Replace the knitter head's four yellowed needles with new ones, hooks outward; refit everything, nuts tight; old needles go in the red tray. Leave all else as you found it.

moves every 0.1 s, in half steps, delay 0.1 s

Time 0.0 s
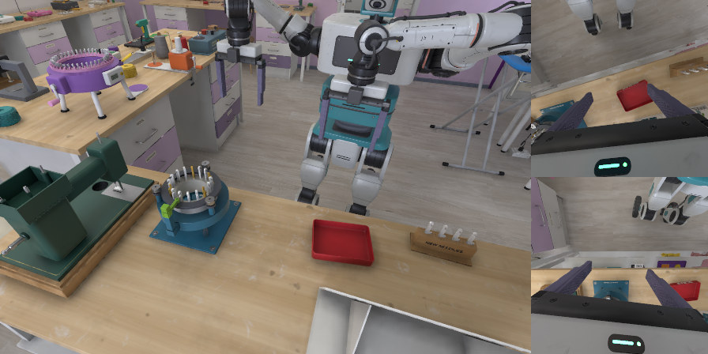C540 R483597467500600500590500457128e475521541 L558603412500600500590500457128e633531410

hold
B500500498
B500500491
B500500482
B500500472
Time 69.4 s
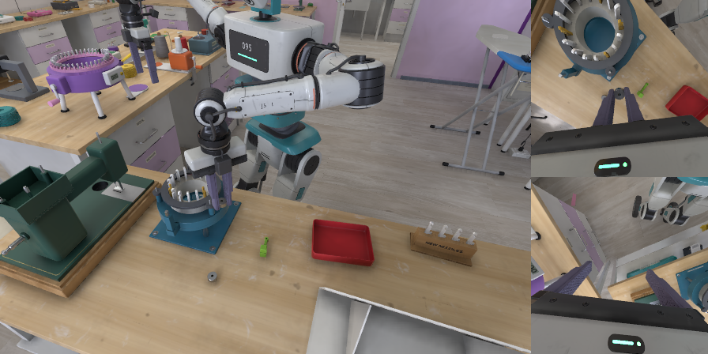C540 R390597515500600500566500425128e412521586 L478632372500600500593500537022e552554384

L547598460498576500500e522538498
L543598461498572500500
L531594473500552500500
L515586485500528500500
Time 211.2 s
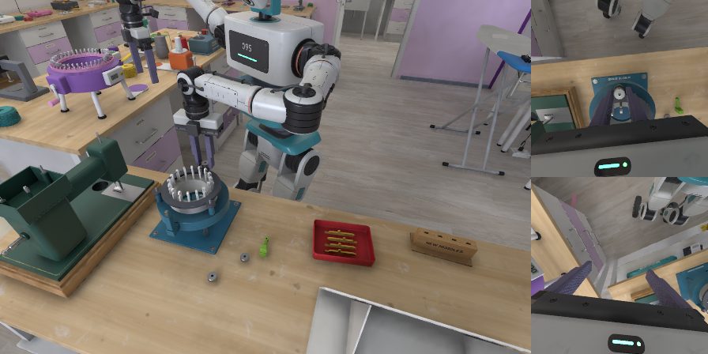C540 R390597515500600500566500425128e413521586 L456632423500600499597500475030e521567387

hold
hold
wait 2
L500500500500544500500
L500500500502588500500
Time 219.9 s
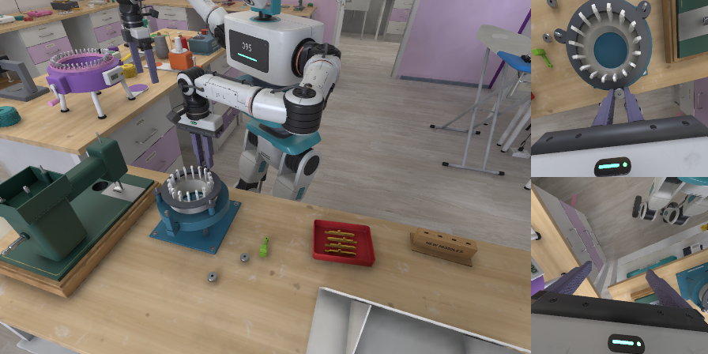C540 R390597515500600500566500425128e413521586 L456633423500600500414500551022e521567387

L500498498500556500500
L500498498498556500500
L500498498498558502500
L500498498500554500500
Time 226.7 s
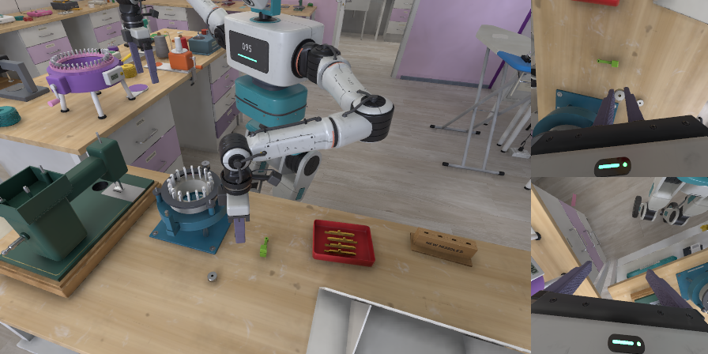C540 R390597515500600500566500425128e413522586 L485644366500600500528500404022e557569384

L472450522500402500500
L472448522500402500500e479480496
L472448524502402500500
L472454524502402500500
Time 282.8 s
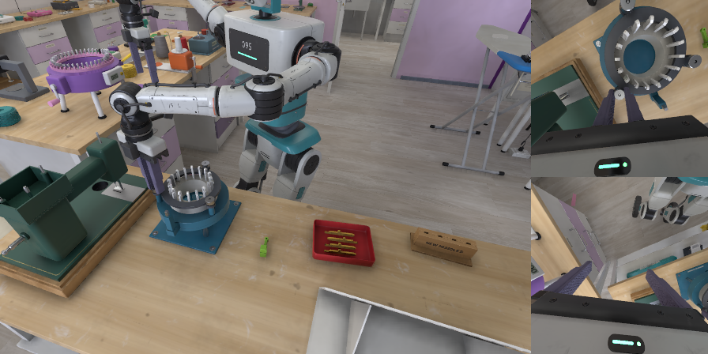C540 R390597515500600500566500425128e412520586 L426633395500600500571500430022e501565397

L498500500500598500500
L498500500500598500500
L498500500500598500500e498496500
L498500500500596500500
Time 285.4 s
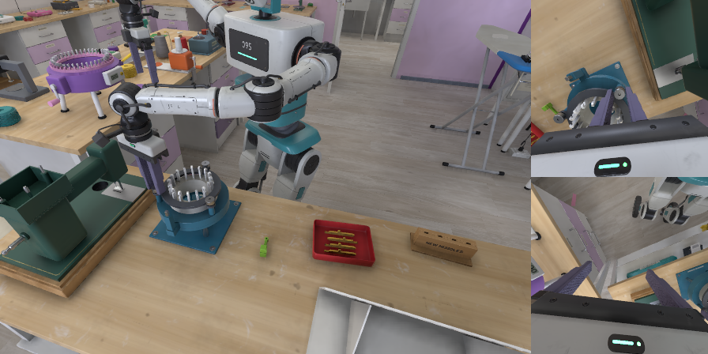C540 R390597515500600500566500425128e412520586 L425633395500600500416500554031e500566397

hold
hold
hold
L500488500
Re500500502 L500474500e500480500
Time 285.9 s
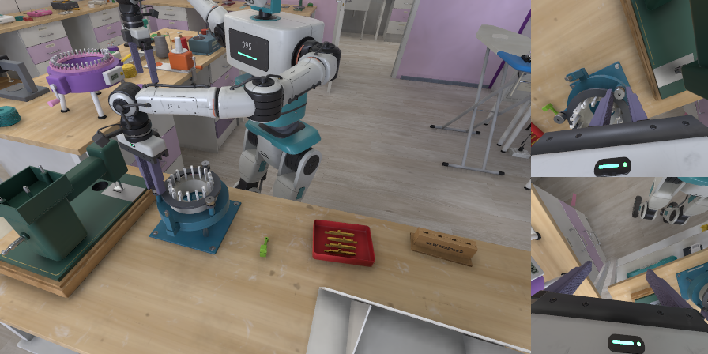C540 R390597515500600500566500425128e412521586 L425632395500600500416500554031e500565397

L502452500
L509438496500498500503
L543444483500494500500
L582462471500488500500
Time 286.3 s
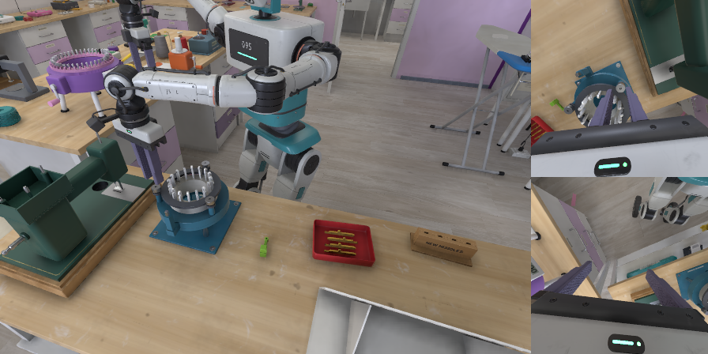C540 R389597515500600500566500425128e412520586 L429620393500600500415500553031e505559395

L604482462502484500500e602492450
L612494459502484500500e610494457
L614502458502484498500
L616508460502484498500
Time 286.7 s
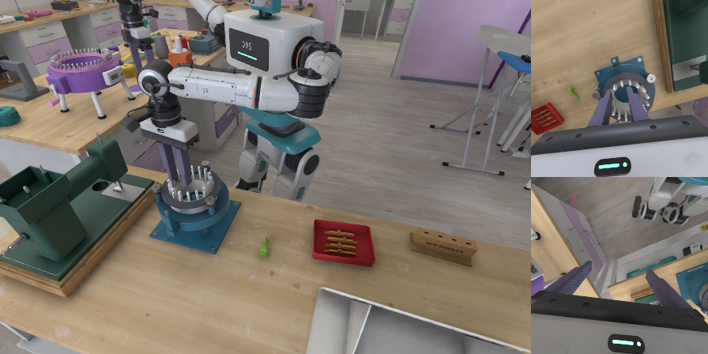C540 R390597515500600500566500425128e412520586 L450618385499600500410499543034e522558387

L614520460502484498500
L612530460500484500500
L608540461500484500500
L604548462502484498500
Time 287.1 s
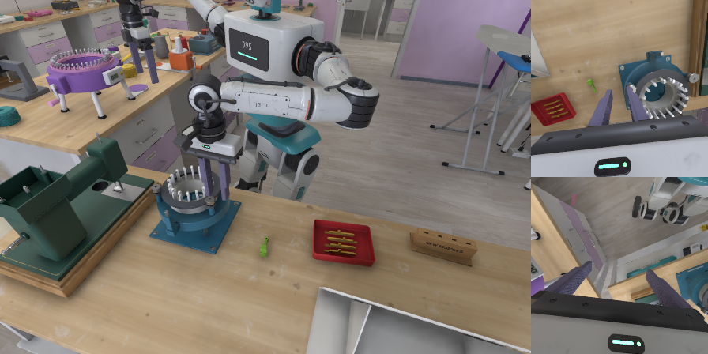C540 R390597515500600500566500425128e412521586 L478624376499600500405499530034e553563383

L601554463502486498500
L595562466500488498500
L576578474500490498500e563510518
L555592480500492500500
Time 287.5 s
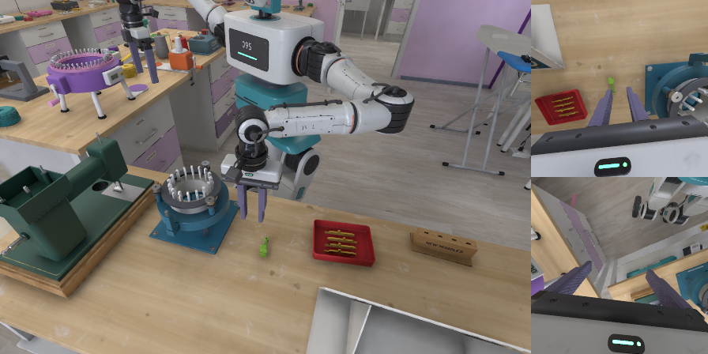C540 R390597515500600500566500425128e412521586 L498638368500600500402500521034e571566387

L528588488
L509576496
L500552500
L500530500
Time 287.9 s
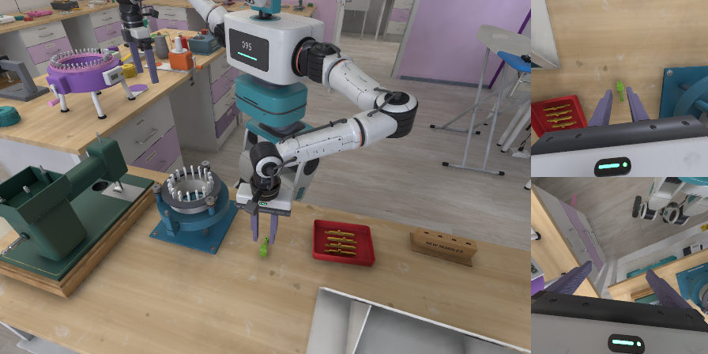C540 R390597515500600500566500425128e412521586 L502654367500600500402500519034e572569388

L500514500
hold
hold
hold
L498508500498500500500
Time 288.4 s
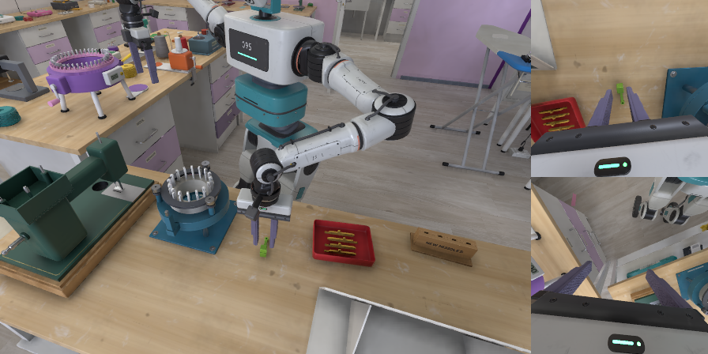C540 R390597515500600500566500425128e412521586 L502657367500600500402500519034e572570388

L498518500496500501500
L500530500494500501500
L502536500494502501500
L502532500
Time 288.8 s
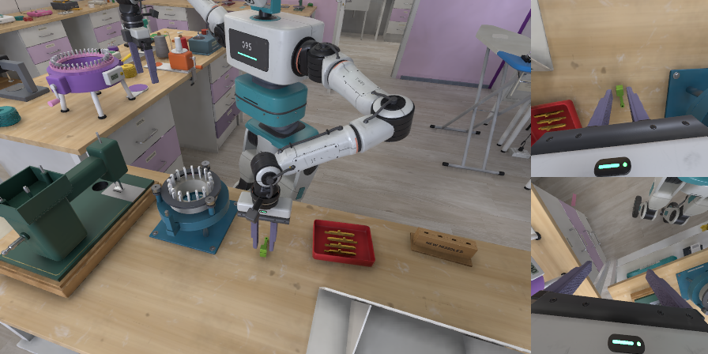C540 R390597515500600500566500425128e412521586 L502663367499600496402500520034e572572388

L500522498
hold
L500502500
L500500500500500500466
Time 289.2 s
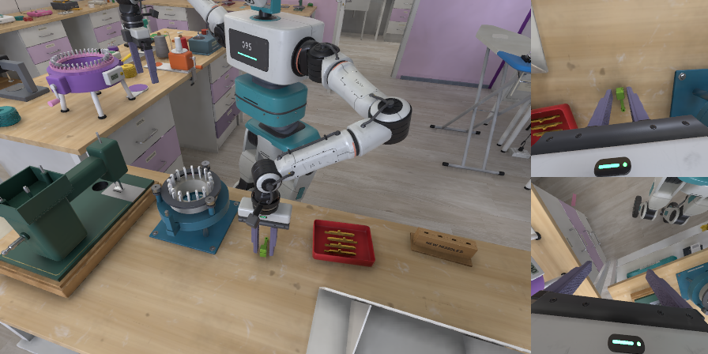C540 R390597515500600500566500425128e412521586 L502665367499600496402500520034e571573388

hold
hold
hold
hold
hold
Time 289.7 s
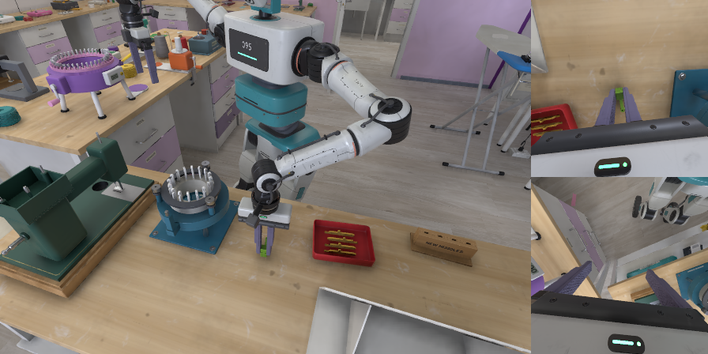C540 R390597515500600500566500425128e412521586 L502665367499600496402500520018e571573388

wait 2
L500490500
L500474500
L500450500
L498430500
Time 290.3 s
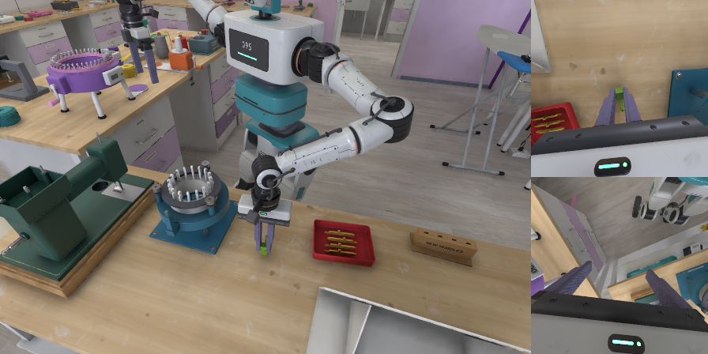C540 R390597515500600500566500425128e412521586 L502660367499600496402500520018e573571388

L492408502
L482394502e497472496
L453398501502502498500e464472485
L425412503
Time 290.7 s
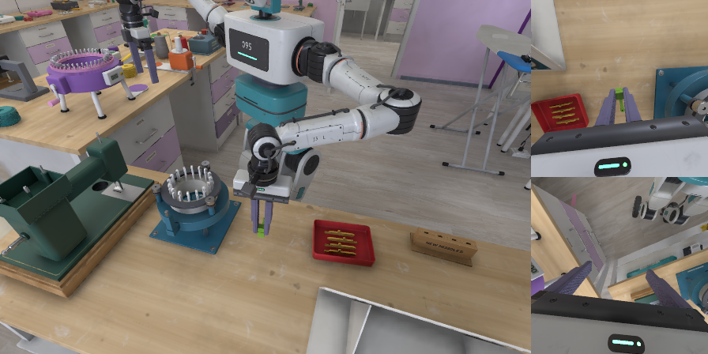C540 R390597515500600500566500425128e412520586 L497638367499600496402499521018e570566387

L409422504502504498500
L403426504502504500500
L399430505502504500500
L397434505502504500500
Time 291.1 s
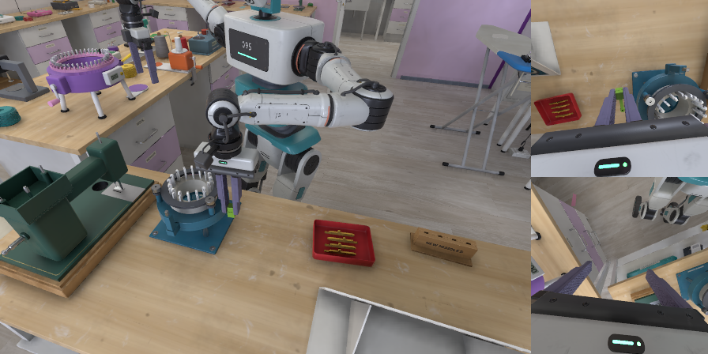C540 R390597515500600500566500425128e412520586 L476621368500600498403501524018e549561383

L391446506500506502500
L387462505500506502500e385474516
L385482505500504500500e379480527
L389500505500504500500e387492538
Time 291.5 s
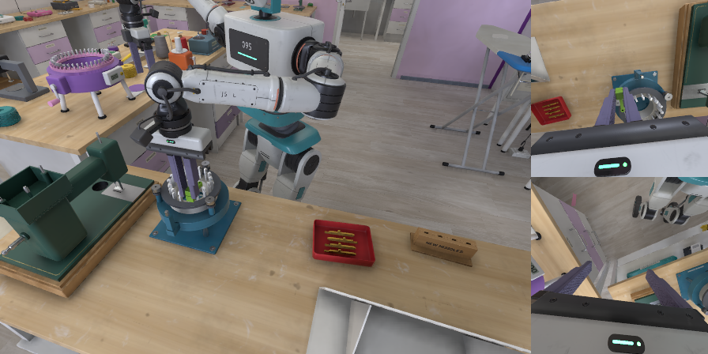C540 R390597515500600500566500425128e412520586 L451612369501600500404501527018e523556387

L423530504e424510528
L461552500498502502500e470520512
L487548497e496524501
L498532498e502518498
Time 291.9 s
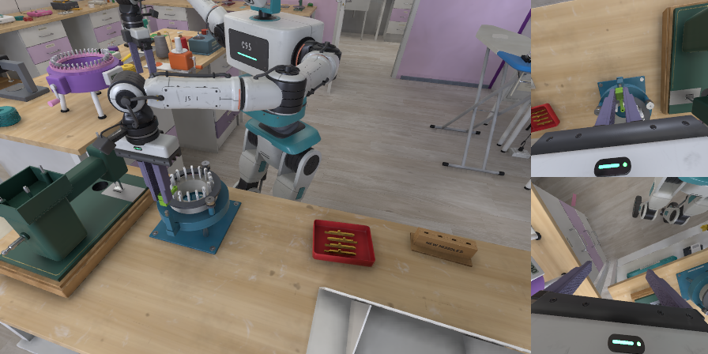C540 R390597515500600500566500425128e412521586 L440619370501600500404501529018e512558391

L500516498e502508498
Le504504499
hold
hold
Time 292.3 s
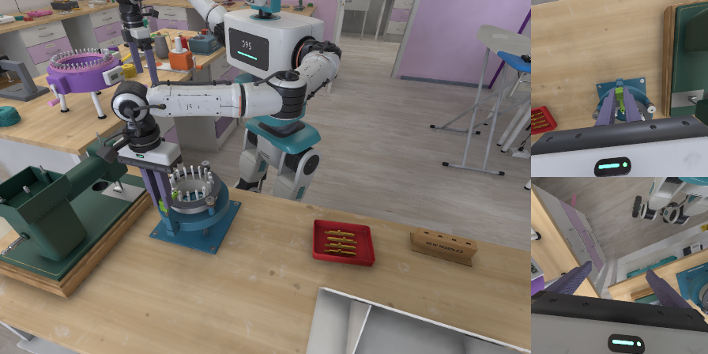C540 R390597515500600500566500425128e412520586 L440622370500600500404500529018e512560391

L498504500
L498510500
L498514500
L500514500
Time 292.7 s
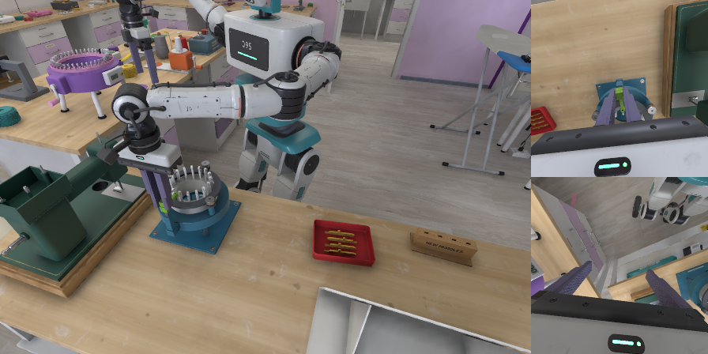C540 R390597515500600500566500425128e412520586 L440624370500600500404500529018e512561391

hold
hold
hold
L500506500
L500512500
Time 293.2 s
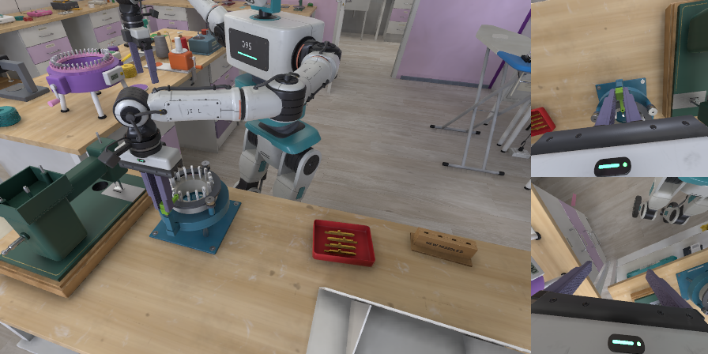C540 R390597515500600500566500425128e412520586 L440625370500600500404500529018e512562391

L500516500
L500518500
L500518500
L500518500
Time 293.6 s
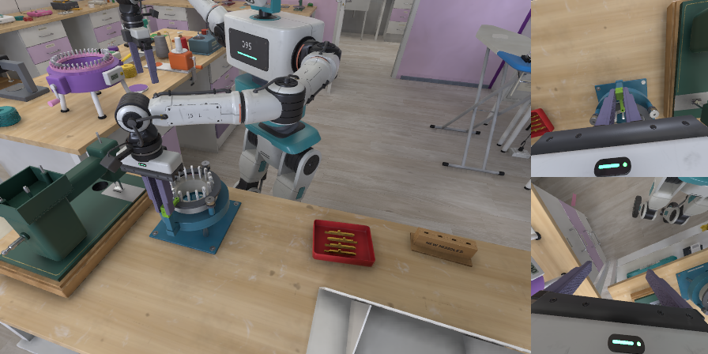C540 R390597515500600500566500425128e412520586 L440628370500600500404500529018e512563391

hold
hold
L500512500
L500504502
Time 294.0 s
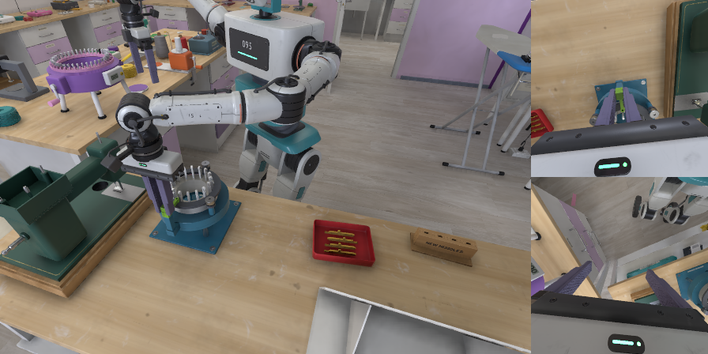C540 R390597515500600500566500425128e412520586 L440628370500600500404500529018e512564391

L500498502
L500492502
L500490502
hold
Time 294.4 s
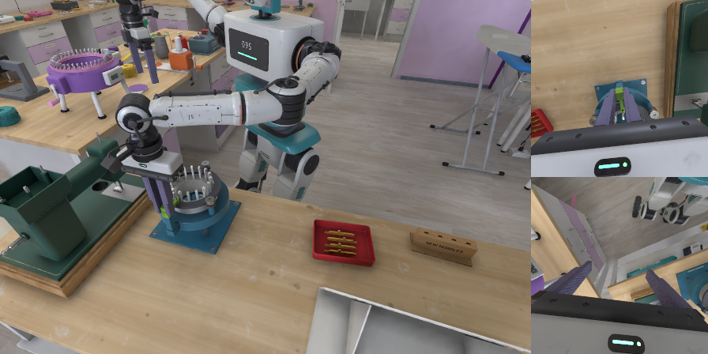C540 R390597515500600500566500425128e412520586 L440628370500600500404500529017e512563390

hold
L500492502
L500496502500500500523
hold
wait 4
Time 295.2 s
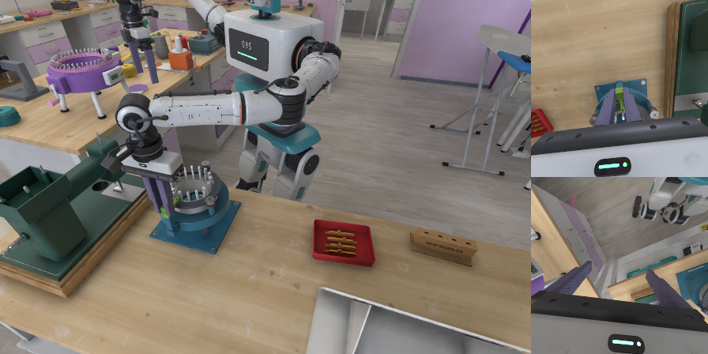C540 R390597515500600500566500425128e412520586 L440628370500600500404500529017e512564390

hold
hold
hold
hold
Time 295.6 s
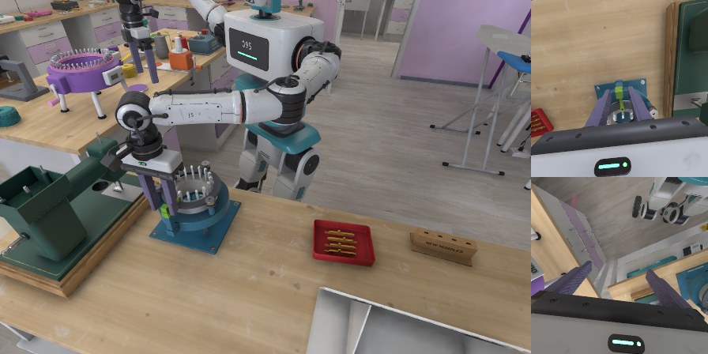C540 R390597515500600500566500425128e412520586 L440627370500600500404500529040e512563390

hold
L500492500
L500482500
L500464500
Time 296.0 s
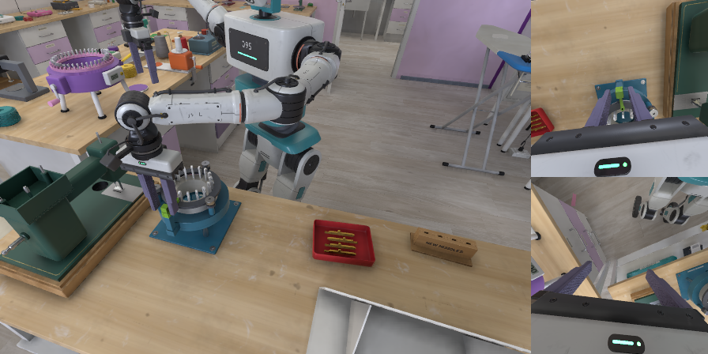C540 R390597515500600500566500425128e412520586 L440626370500600500404500529040e512563391

L502450502
L512442508e507466496
L522442518
L535448530
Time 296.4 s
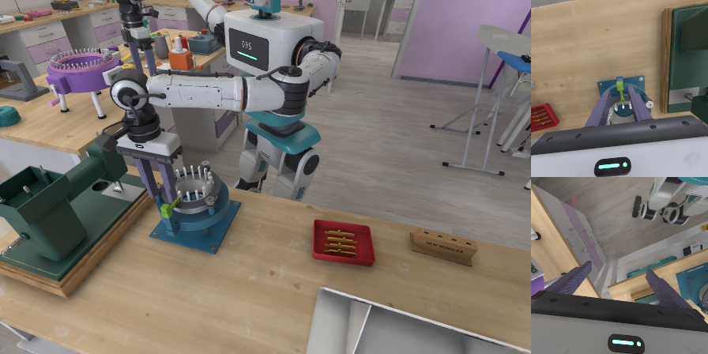C540 R390597515500600500566500425128e412520586 L442614372500600500404500529040e515556390

L542454536
L542460534
L537466531
L525476523
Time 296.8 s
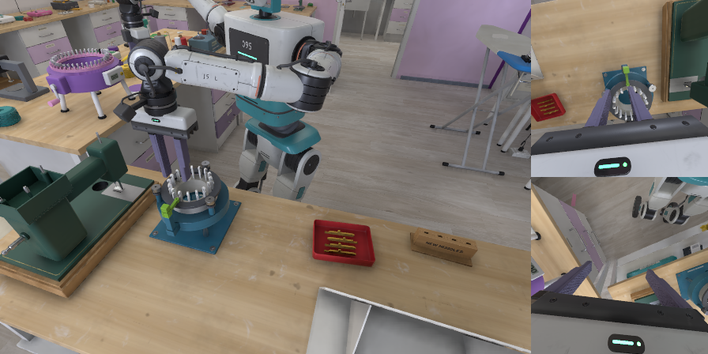C540 R390597515500600500566500425128e412520586 L451604379499600499404499529040e524553387

L515486515
L507494507
hold
hold
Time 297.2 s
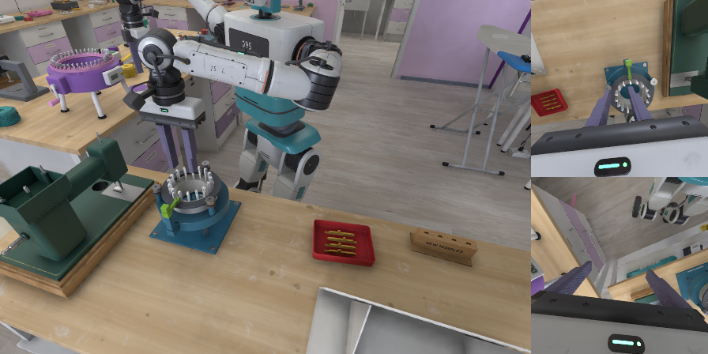C540 R390597515500600500566500425128e412520586 L453603381500600500404500529040e526553386

hold
hold
hold
hold
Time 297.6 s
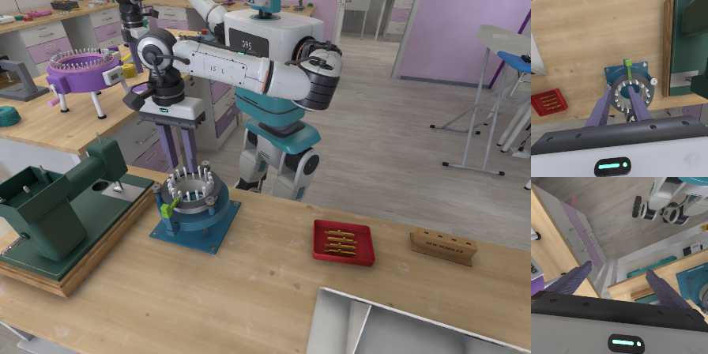C540 R390597515500600500566500425128e412520586 L453603381500600500404500529040e526553386

hold
hold
hold
hold
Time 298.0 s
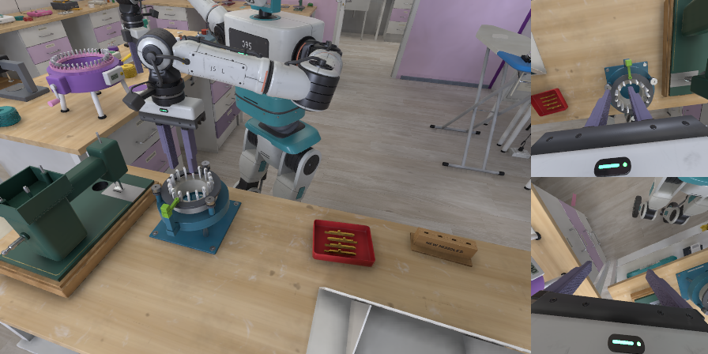C540 R390597515500600500566500425128e412520586 L453603381500600500404500529040e526553386

done
